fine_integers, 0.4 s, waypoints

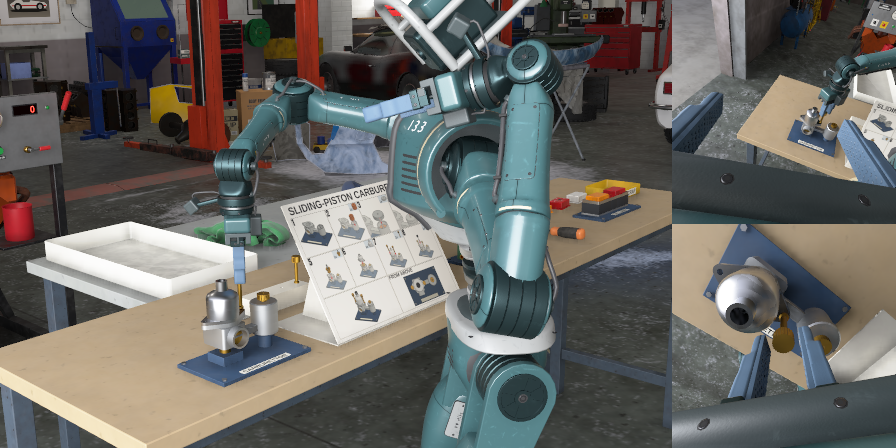R 440 -81 168, 0 0 -100, 8 -100 0, 29. L 188 294 512, 84 -46 -29, -49 -87 -7, 110. Base. Camera 308 1535 659, -3 -97 -24, -100 4 -2
43972,-8097,16766,-31349,-1200,-39,2856,18769,29438,51187,22458,-6513,16942,11000,0,0,0

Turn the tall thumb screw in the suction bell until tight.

44028,-8149,16712,-27679,-14784,-154,2856,18784,29427,51185,22462,-6514,16938,11000,-1,-58,5
